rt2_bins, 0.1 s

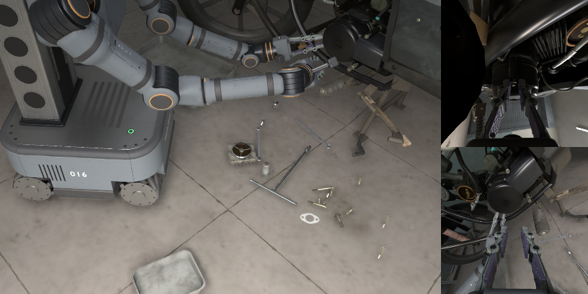R 671 66 367, 41 83 -38, 42 -55 -72, 26. L 702 280 316, 96 3 27, -27 26 93, 16. Camera 441 -1080 1190, -3 70 -72, 100 5 1

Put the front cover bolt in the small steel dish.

0 128 128 128 128 128 128 193 128 128 128 128 128 128 218
